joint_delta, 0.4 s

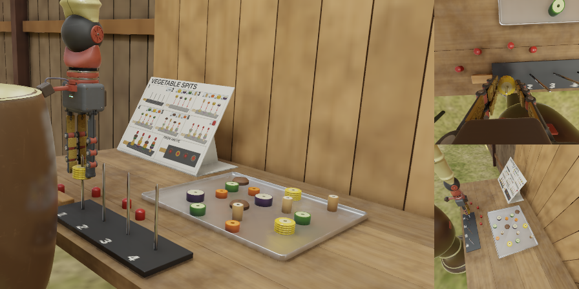R joints -17 9 46 120 1 4 17, 333 96 115, 0 0 -100, -2 -100 0, 42. Torso joints 378. Base. Camera -137 -728 372, 72 66 -21, 69 -73 5

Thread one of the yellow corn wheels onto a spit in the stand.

R500572553437484435516490 B500500500
